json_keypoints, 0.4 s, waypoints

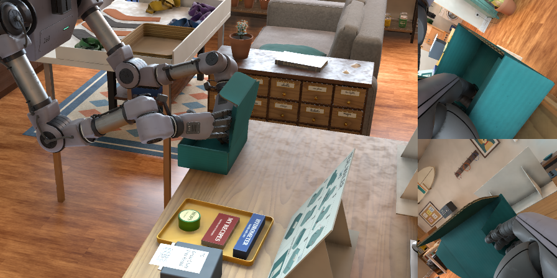R 603 -66 1007, 1 98 -21, 100 0 5, 96, tips 15 -12 123, 26 104 125, 5 105 125, -16 106 122, -40 102 103. L 624 103 862, 38 -1 -92, 9 100 3, 73, tips 15 -3 124, 25 -91 125, 5 -91 125, -15 -91 122, -37 -91 108. Base. Camera 1059 -1665 1781, -24 85 -46, 96 29 2
{"right": {"points": [601.8, -183.2, 1032.1, 545.5, -65.8, 1003.6, 661.4, -66.1, 1009.7], "thumb": [15.4, -11.8, 123.1], "index": [25.7, 103.7, 124.8], "middle": [5.0, 105.4, 125.2], "ring": [-16.1, 105.8, 122.0], "little": [-39.8, 102.3, 103.0]}, "left": {"points": [578.7, 103.5, 972.9, 628.6, 148.6, 863.3, 620.2, 56.4, 860.7], "thumb": [14.5, -3.1, 124.2], "index": [24.5, -90.8, 125.2], "middle": [5.0, -90.7, 125.5], "ring": [-14.7, -90.6, 121.9], "little": [-37.2, -90.7, 108.5]}, "base": [0.0, 0.0, 0.000]}

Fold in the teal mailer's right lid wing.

{"right": {"points": [621.5, -167.6, 1029.5, 565.0, -50.3, 1000.9, 680.9, -50.5, 1006.8], "thumb": [15.5, -11.5, 123.5], "index": [25.5, 105.3, 124.5], "middle": [5.0, 106.5, 125.1], "ring": [-16.4, 105.9, 122.0], "little": [-39.5, 102.5, 103.1]}, "left": {"points": [575.4, 100.4, 960.9, 624.8, 149.1, 852.4, 616.2, 56.2, 847.0], "thumb": [14.6, -3.2, 124.2], "index": [24.4, -92.5, 125.4], "middle": [5.0, -90.9, 125.5], "ring": [-15.2, -90.4, 121.9], "little": [-37.6, -90.6, 108.5]}, "base": [-0.1, 0.0, 0.000]}
